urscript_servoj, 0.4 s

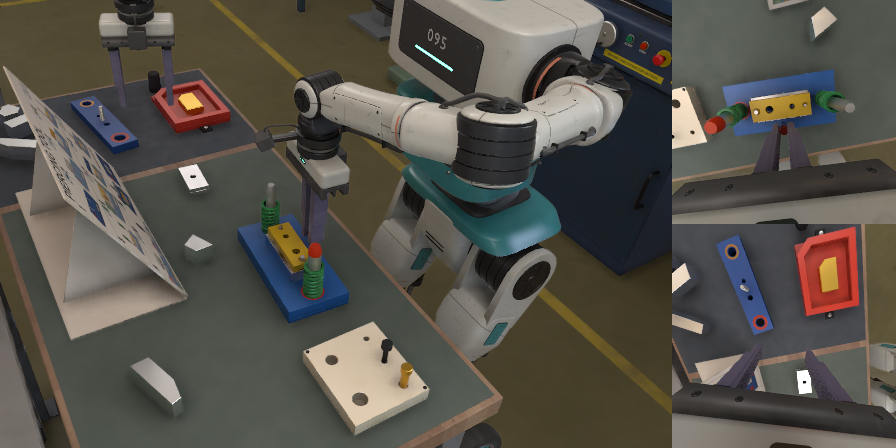R joints 116 54 -122 79 -73 83 129, 519 -400 978, 0 0 -100, -94 34 0, 78. L joints 103 21 -106 108 -82 76 80, 392 47 923, 0 0 -100, -6 -100 0, 14. Torso joints 365. Base. Camera 830 757 1634, -43 -64 -64, -85 52 7
servoj([2.0286, 0.9442, -2.1274, 1.3740, -1.2749, 1.4500, 2.2553]) # right
rq_move(99) # right
servoj([1.7994, 0.3662, -1.8464, 1.8770, -1.4233, 1.3278, 1.4038]) # left
rq_move(227) # left
set_torso([0.365])
set_base([0.000, 0.000, 0.0000])

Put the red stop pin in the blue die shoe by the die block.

servoj([2.0279, 0.9433, -2.1273, 1.3727, -1.2746, 1.4500, 2.2550]) # right
servoj([1.7717, 0.3651, -1.8707, 1.8862, -1.4698, 1.2973, 1.4214]) # left
rq_move(255) # left
set_base([0.000, 0.000, -0.0003])
